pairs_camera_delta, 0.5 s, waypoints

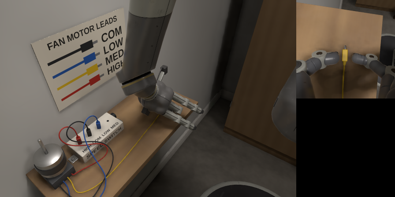R 61 31 782, 33 30 90, 84 33 -42, 23, tips 0 -24 157, 30 125 157, 0 22 160, -30 124 157. Camera 1399, -3 -76 -65

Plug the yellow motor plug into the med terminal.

position x=+1 y=+11 z=+12 rotation rx=+0.0 ry=-0.2 rz=+0.2 grip=-4 thumb thumb_x=+0 thumb_y=+2 thumb_z=-1 index index_x=+0 index_y=-2 index_z=+2 middle middle_x=+0 middle_y=-5 middle_z=-2 ring ring_x=+0 ring_y=-1 ring_z=+1
